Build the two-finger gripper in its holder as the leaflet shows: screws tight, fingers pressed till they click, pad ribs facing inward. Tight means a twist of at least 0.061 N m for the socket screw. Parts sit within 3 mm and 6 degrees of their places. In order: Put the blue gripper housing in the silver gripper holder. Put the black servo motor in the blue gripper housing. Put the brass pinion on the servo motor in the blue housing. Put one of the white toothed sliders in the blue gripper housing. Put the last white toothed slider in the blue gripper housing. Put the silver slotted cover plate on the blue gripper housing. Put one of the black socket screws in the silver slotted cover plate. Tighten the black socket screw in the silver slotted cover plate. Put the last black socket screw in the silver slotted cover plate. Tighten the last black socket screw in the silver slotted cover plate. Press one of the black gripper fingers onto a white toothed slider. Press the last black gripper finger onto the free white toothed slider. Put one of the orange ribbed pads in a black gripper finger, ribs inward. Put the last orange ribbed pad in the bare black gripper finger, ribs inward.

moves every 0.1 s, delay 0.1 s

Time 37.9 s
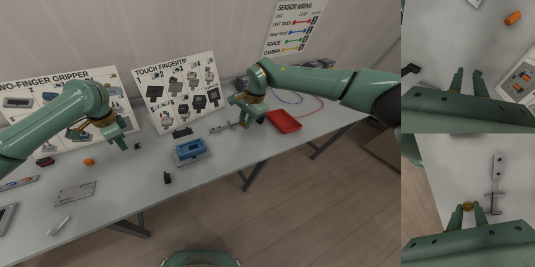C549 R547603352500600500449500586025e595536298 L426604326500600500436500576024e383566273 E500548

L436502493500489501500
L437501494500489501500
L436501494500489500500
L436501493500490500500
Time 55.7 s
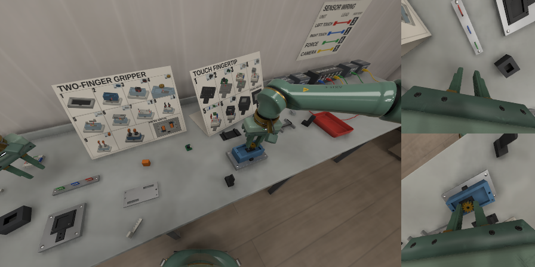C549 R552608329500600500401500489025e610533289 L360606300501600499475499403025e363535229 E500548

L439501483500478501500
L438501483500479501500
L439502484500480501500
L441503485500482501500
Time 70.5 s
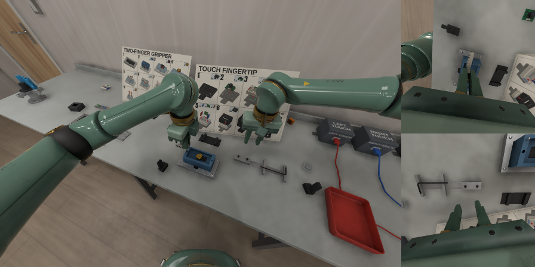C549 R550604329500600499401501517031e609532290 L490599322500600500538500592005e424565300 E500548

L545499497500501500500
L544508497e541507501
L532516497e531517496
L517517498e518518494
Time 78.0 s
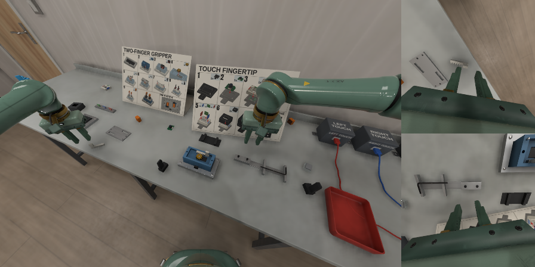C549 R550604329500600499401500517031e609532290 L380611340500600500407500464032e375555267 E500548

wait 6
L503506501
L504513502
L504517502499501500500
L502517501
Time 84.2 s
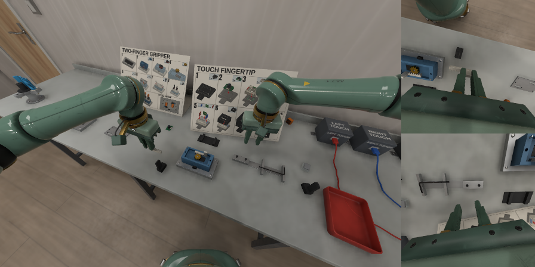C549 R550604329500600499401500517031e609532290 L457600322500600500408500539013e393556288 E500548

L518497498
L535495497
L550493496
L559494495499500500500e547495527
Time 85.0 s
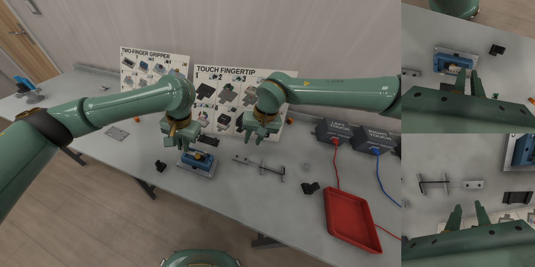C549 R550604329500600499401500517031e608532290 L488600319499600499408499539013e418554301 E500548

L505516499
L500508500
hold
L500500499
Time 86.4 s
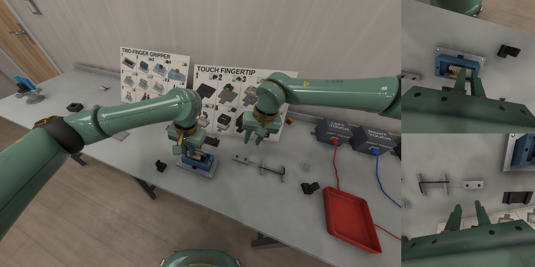C549 R550604329500600499401500517031e609532290 L491606319500600499408500539013e422560301 E500548

L500505499
L500505499
L500505499
L500505499
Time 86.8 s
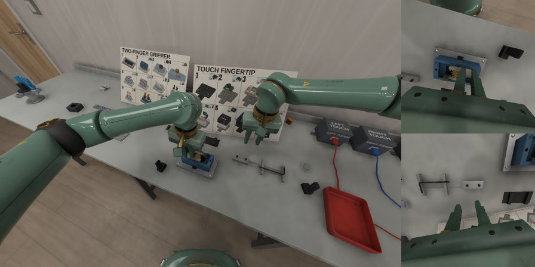C549 R550604329500600499401500517031e609532290 L491609318500600499408500539013e422561301 E500548

L500505499
L500505500
L500506500500500501500
hold
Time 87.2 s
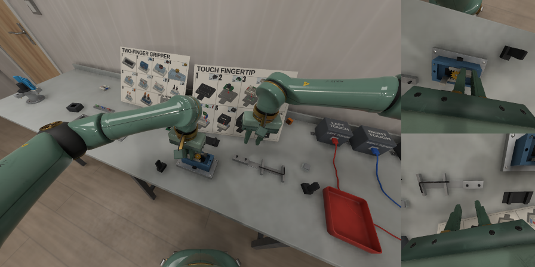C549 R550604329500600499401500517031e609532290 L491611318500600499408500539013e422563300 E500548

L500502499
L499502499500500500500
hold
L500500500500500500500
hold
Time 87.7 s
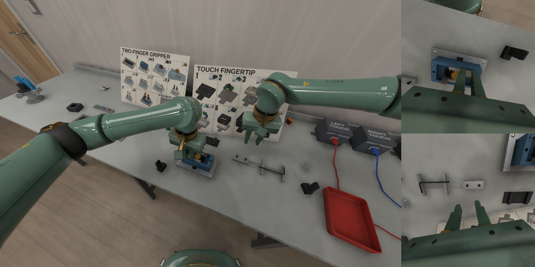C549 R550604329500600499401500517031e609532290 L491611319499600499408500539013e422563300 E500548

hold
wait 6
L500500500500500500514
L500500500500500500509
hold
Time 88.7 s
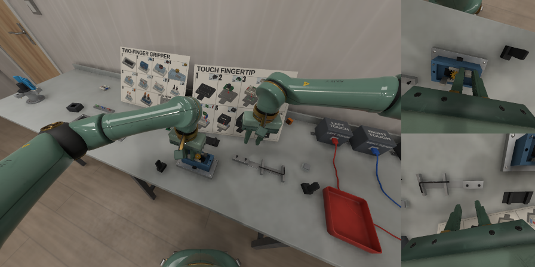C549 R550604329500600500401500517031e609532290 L491612319499600499408500539027e422563300 E500548

L500499499
L500497499
L499491499
L494484501500499500500
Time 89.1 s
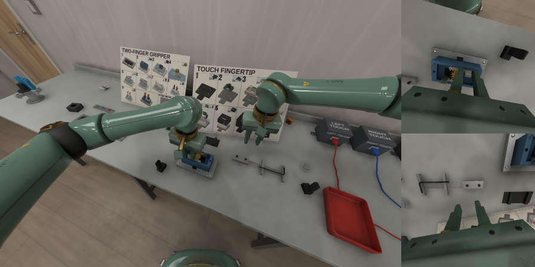C549 R550604329500600499401500517031e609532290 L491611319499600499408500539022e422563300 E500548

L480476508500496500500
L465474516500492500540
L453483521500485500540
L447493524500479500540e465494486
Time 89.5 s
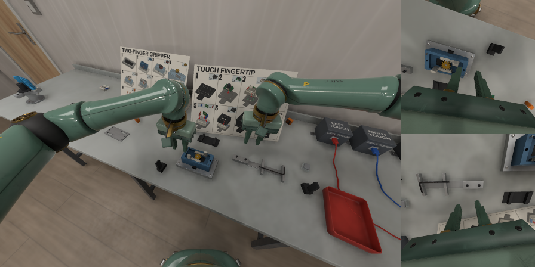C549 R550604329500600500401500517031e609532290 L481602323500600500405500531046e415556300 E500548

L445500525500475501518e466498484
L445503524500473501500e470499484
L445504524500471500500
L445504524500470500500
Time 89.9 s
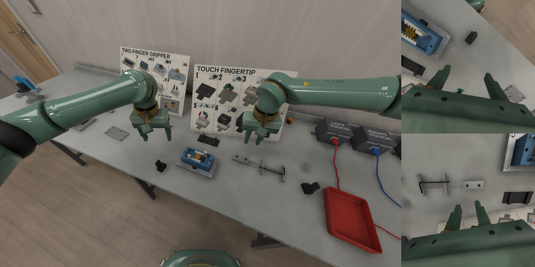C549 R550604329500600499401500517031e609532290 L459602334500600499400500494079e401554294 E500548

L445504524501470501500
L446504524501469501500
L447504524501470500500
L445504524501470500500
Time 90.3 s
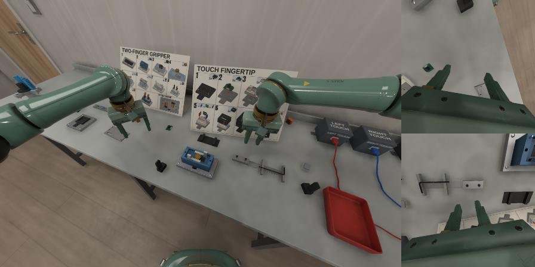C549 R550604329500600500401500517031e609532290 L436604344500600499412499452079e392552288 E500548

L445505524501471501500
L446507524501473501500
L448510524501476500500
L451515522501480500500
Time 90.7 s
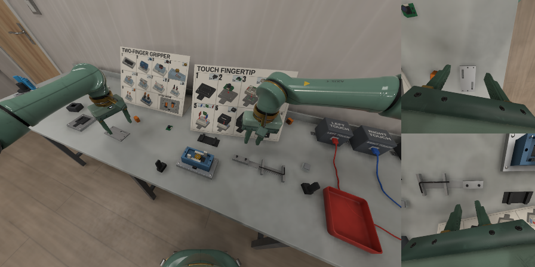C549 R550604329500600500401500517031e609532290 L413607355500600499439499421079e390552286 E500548

L461520517501486501500
L474522511501492501500
L487519506
L496513502
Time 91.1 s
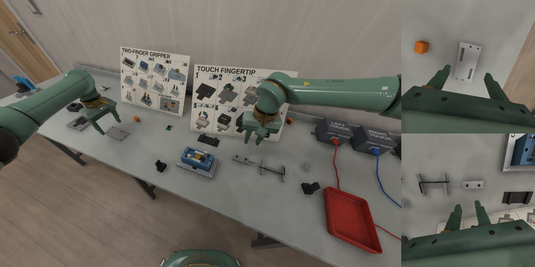C549 R550604329500600500401500517031e609532290 L398615361500600499455500411079e394554289 E500548

hold
L501502500500500501500
L501500500
hold
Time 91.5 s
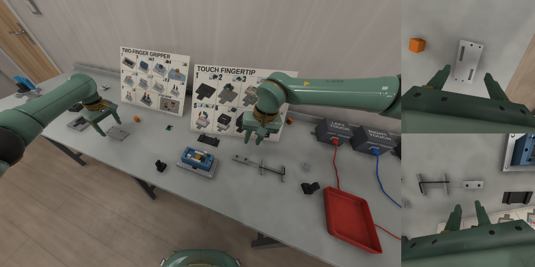C549 R550604329500600500401500517031e609532290 L398617362500600500455499411079e396556290 E500548

hold
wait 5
L501500499
L503504500
L504509501
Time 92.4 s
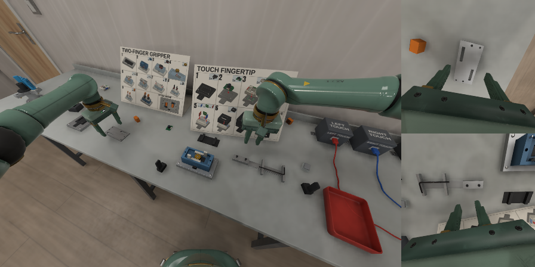C549 R550604329500600499401500517031e609532290 L398618362499600500455499411079e396556290 E500548

L504512501500501499500
L503513500
L501512500501500500500
L500510499
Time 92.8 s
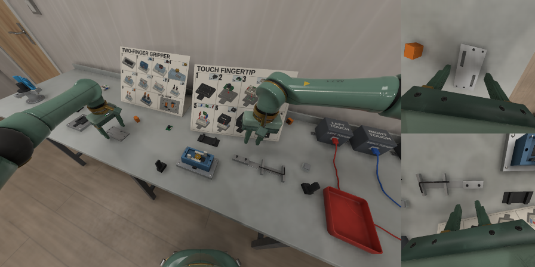C549 R550604329500600499401500517031e609532290 L400623362500600500454500411079e398558291 E500548

L500506499
L500503500
hold
hold
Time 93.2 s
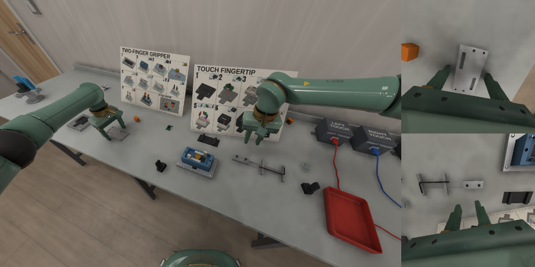C549 R550604329500600500401500517031e609532290 L400626362500600500455500411079e398559290 E500548

hold
L500499499500500500460
L500499499500500500460
L500499500500500500460
L500499500500500500490
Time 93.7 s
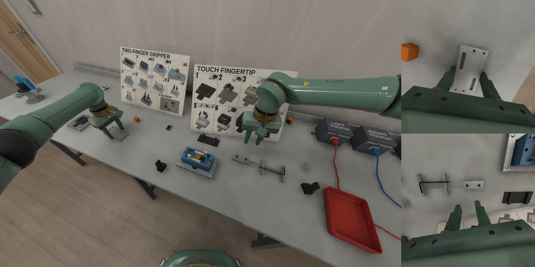C549 R550604329500600499401500517031e609532290 L400626362500600500455500411055e398559291 E500548

L500499500500500500490
L501499499500500500490
hold
hold
hold
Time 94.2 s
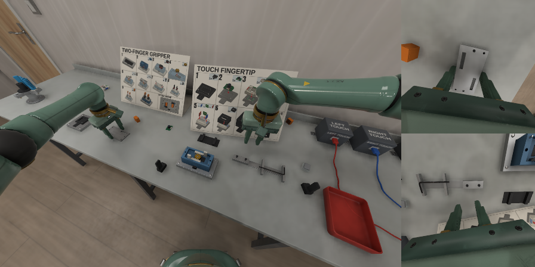C549 R550604329500600499401500517031e609532290 L400626362500600500455500411056e398559290 E500548

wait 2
L500492500
L501482499500501500500
L505466497500507500500
L513456494500515500500
L527460488500525500500
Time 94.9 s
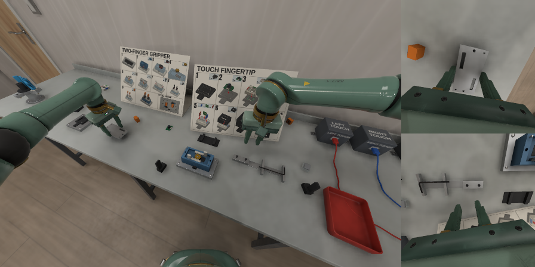C549 R550604329500600499401500517031e609532290 L401618362500600500451500413056e396557289 E500548

L541471483499534500500
L548482480499539500500
L549489480499541499500
L549493480499544499500
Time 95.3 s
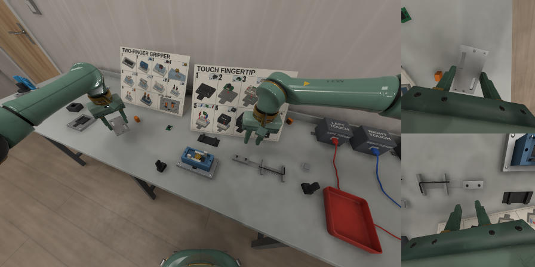C549 R550604329500600499401500517031e609532290 L415606356499600501418500442056e391553287 E500548

L548494480499545500500
L547496480499545500500
L546496480499546500500
L546496480499547500500
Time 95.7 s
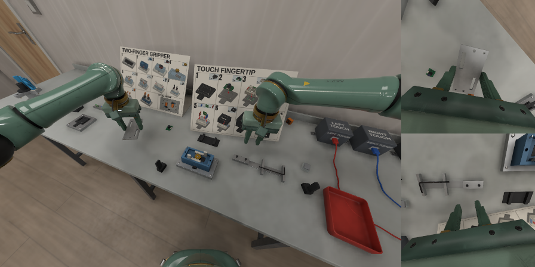C549 R550604329500600499401500517031e609532290 L435603347500600501400500502056e393555288 E500548

L545496481499546500500
L545496481499545500500
L546495481500545499500
L546495480500545499500e524509511
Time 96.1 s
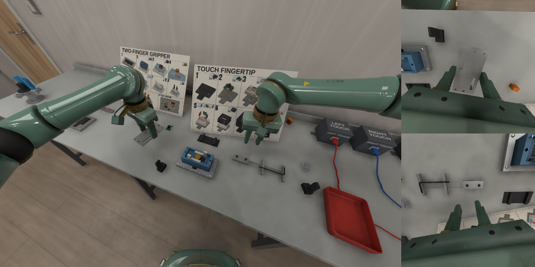C549 R550604329500600499401501517031e609532290 L456602338500600500429500570056e402557293 E500548

L547495480500545500500e528510512
L548496480500543500500e531509512
L548497480500541500500e533507512
L549497479500539500500e536507511
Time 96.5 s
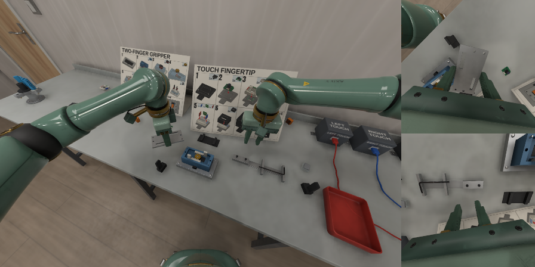C549 R550604329500600499401500517031e609532290 L473600331500600500478500598056e411561297 E500548

L550499478500537500500
L545504480500529499500
L535508485500520499500
L521510491500510499500
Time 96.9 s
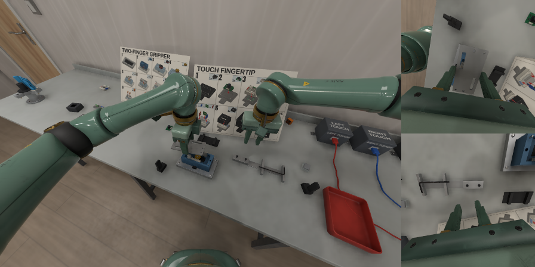C549 R550604329500600499401500517031e608532290 L493600323500600500530500595056e426564301 E500548

L510510495
hold
L500501499500500500500
hold
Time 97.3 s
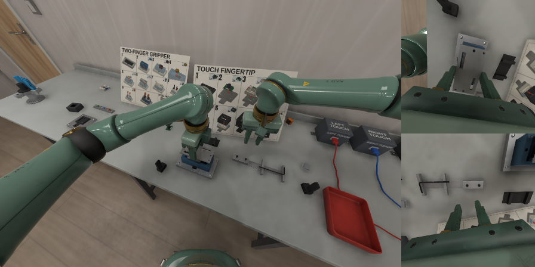C549 R550604329500600499401500517031e609532290 L499604320501600499539500592056e431567300 E500548

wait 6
L500500499
L500502500
L500504500500501500500
L501505500
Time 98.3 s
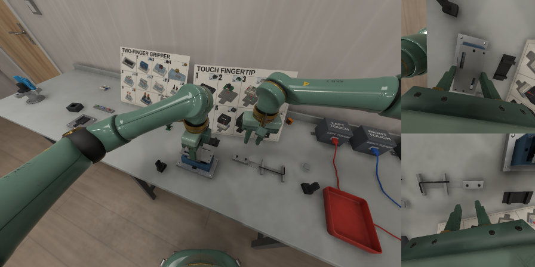C549 R550604329500600499401500517031e609532290 L499605320501600499539500592056e431568300 E500548

L501505500e503508497
L500504500
L500504500
L499505500
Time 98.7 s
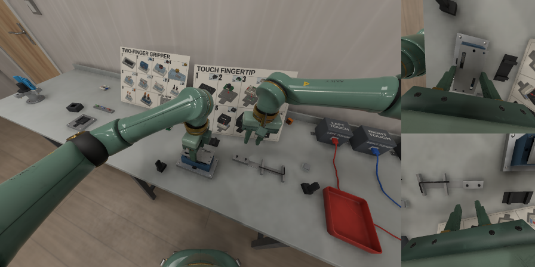C549 R550604329500600499401500517031e609532290 L499607320501600499539500592056e432570299 E500548

L500506499
L500505499
L500505499
L500505500
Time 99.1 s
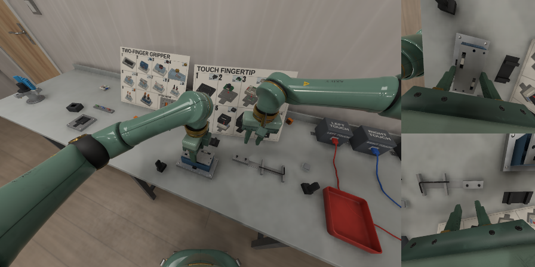C549 R550604329500600499401500517031e609532290 L499609320501600499539500592056e432572298 E500548

L500505500
L500505499
L500505499
L500503499
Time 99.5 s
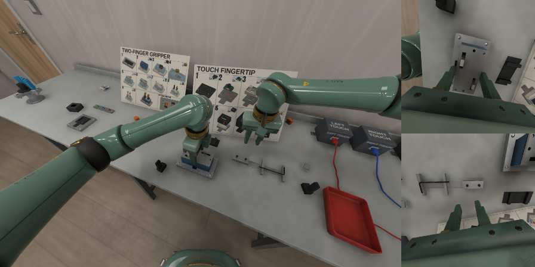C549 R550604329500600499401500517031e609532290 L499612320501600499539500592056e432574297 E500548

hold
hold
L500499500
hold
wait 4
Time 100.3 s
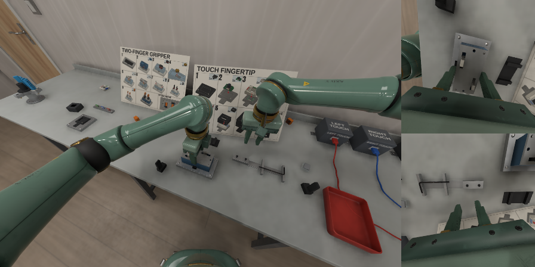C549 R550604329500600499401500517031e609532290 L499612320501600499539500592056e432574297 E500548

R493501496500504500495 L500500499500500500514
R485505493500508500500 L500499499500500500511
R477512490500513500500 L500493500
R475517489501516500500 L497485500
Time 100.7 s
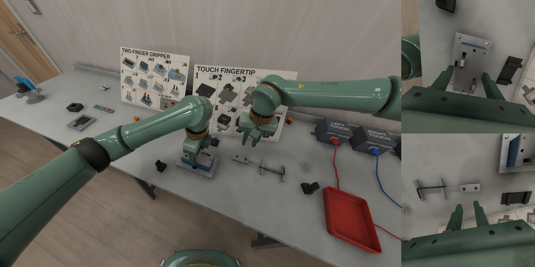C549 R546606328500600500403501525026e607533291 L499612320501600499539501592067e432574297 E500548

R482517492501511501500 L486476500
R492513496 L471471500
R498507499500501500500 L458477500
L449489501e456494489
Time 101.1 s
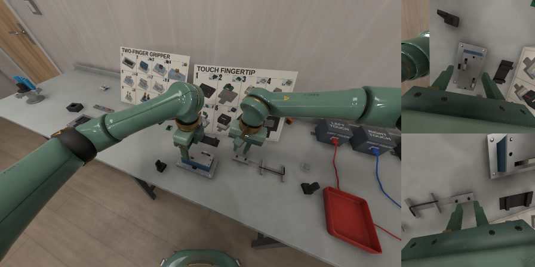C549 R540612325500600500407500537026e603538294 L491602321501600500539500592067e426567300 E500548

L444498501e454502482
L443502500e456503479
L443503500500500501500e457503476
L444504500e461503474
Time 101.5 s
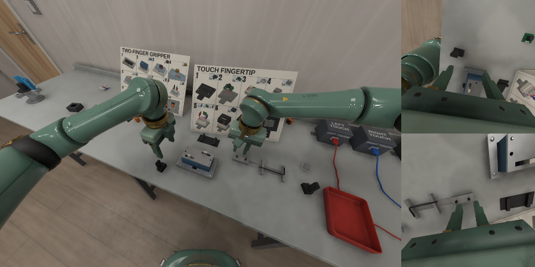C549 R540612325500600500407500538026e603538294 L468601321501600500539500592067e407566293 E500548

L445505501e464503472
R500500499 L448505500e469502472
L461504500e478501479
L475502500500500501500e487500487
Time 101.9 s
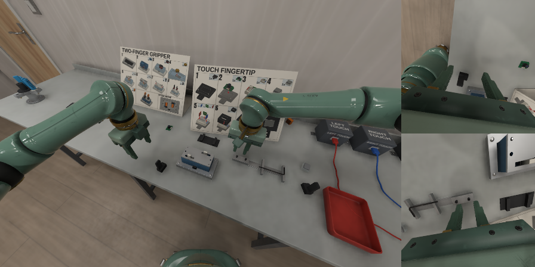C549 R540612325500600500407500537026e603538294 L447603322501600500539500592067e392567282 E500548

L488501500e495500495
hold
hold
hold
hold
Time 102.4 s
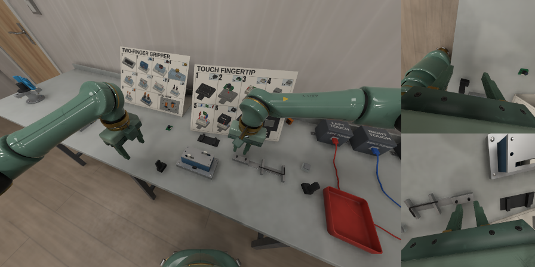C549 R540612325500600500407500538026e603538294 L442603322500600500539500592067e388567278 E500548

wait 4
R499505500
R498511500
R499515500
R499515500
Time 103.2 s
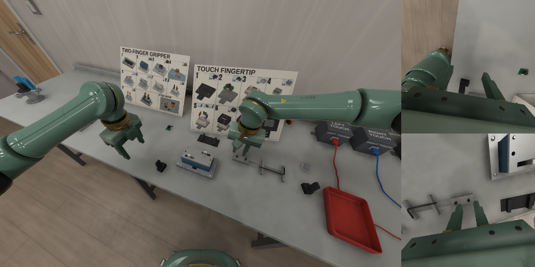C549 R539615325500600500407500538026e602539295 L442603322500600500539500592067e388567278 E500548

R500514499
R500511500
R500507500
R500504500
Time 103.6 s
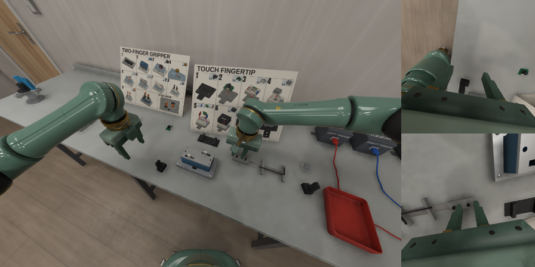C549 R539620325500600500407500537026e602543295 L442603322500600500539500592067e388567278 E500548

hold
hold
R500499499500500501474
hold
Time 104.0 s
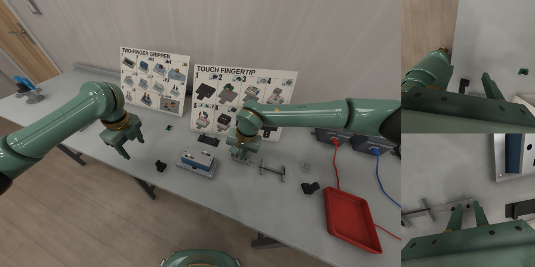C549 R539622325500600500407500537026e601543295 L442603322500600500539500592067e388567278 E500548

R500499500500500500500
hold
hold
R500500499
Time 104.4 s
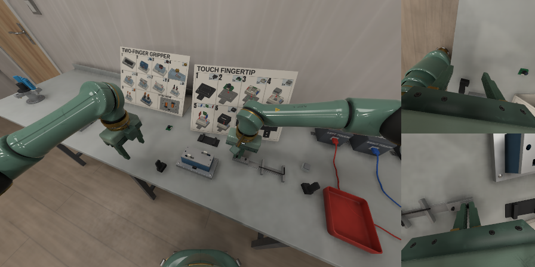C549 R539622325500600500407500537007e602543295 L442603322500600500539500592067e388567278 E500548

hold
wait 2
R500492500
R500482499500499500500
R496466498500496500500
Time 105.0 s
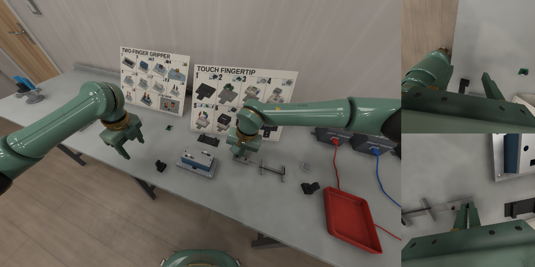C549 R539619325500600500407500537007e602543295 L442603322500600500539500592067e388567278 E500548

R489456495500491500500
R475456491500483500500
R461465486500476500500
R452477483500473500500
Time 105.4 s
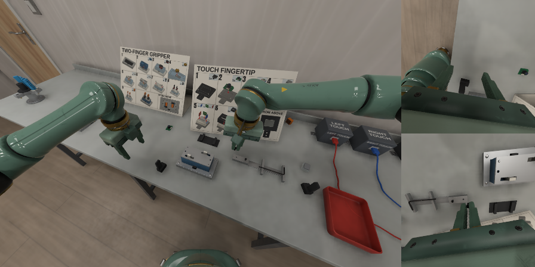C549 R530602322500600500401500515007e597531297 L442603322500600500539500592067e388567278 E500548

R449488482500474500500
R457503485500482500500
R470515489500490500500
R486518495
